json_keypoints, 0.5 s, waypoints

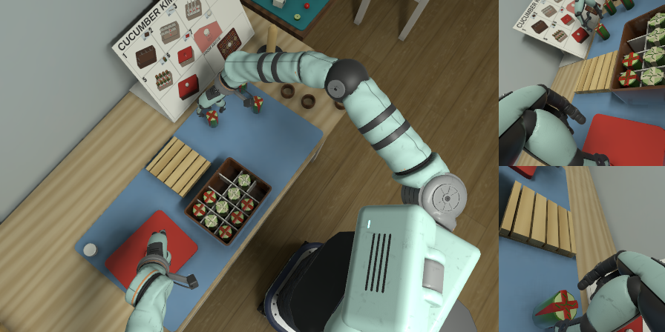R 684 -175 84, -1 0 -100, 60 80 0, 29, tips 13 11 105, 13 67 105, 6 37 62. L 514 200 160, 0 0 -100, -77 64 0, 28, tips 13 -11 104, 12 -67 105, 5 -36 62. Base. Camera 300 165 1105, 18 -26 -95, -80 -60 1
{"right": {"points": [685.0, -175.3, 203.5, 669.6, -194.5, 83.6, 698.8, -155.7, 83.5], "thumb": [13.1, 10.8, 104.9], "index": [12.9, 67.3, 105.3], "middle": [5.6, 36.6, 62.0]}, "left": {"points": [513.1, 200.0, 280.1, 495.1, 215.7, 160.1, 532.0, 184.9, 160.1], "thumb": [12.9, -11.2, 104.4], "index": [12.4, -67.5, 105.4], "middle": [5.4, -36.2, 62.4]}, "base": [0.0, 0.0, 0.000]}

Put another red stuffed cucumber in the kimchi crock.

{"right": {"points": [685.0, -173.4, 191.2, 670.9, -191.7, 71.3, 698.7, -154.9, 71.2], "thumb": [13.1, 13.3, 104.9], "index": [12.9, 63.8, 105.3], "middle": [5.6, 36.6, 62.2]}, "left": {"points": [512.3, 200.0, 280.3, 494.3, 215.7, 160.3, 531.3, 184.9, 160.3], "thumb": [13.0, -10.5, 104.3], "index": [13.3, -67.9, 105.4], "middle": [5.5, -36.3, 62.5]}, "base": [0.0, 0.2, 0.000]}
